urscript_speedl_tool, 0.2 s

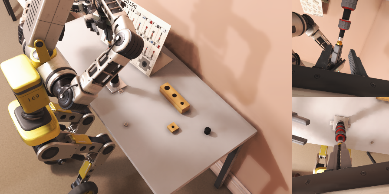R -162 863 1018, 0 100 0, 84 0 -54, 4. L -203 896 1105, 41 0 -91, 91 0 41, 40. Base. Camera 1186, 0 78 62, 100 0 0

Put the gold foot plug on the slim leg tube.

speedl(in_tool([0.000, 0.000, 0.051, 0.00, 0.00, 0.00]), a=5) # right
rq_move(255) # right
speedl(in_tool([0.000, 0.000, 0.000, 0.00, 0.00, 0.00]), a=5) # left
rq_move(162) # left
set_base([0.000, 0.000, 0.00])
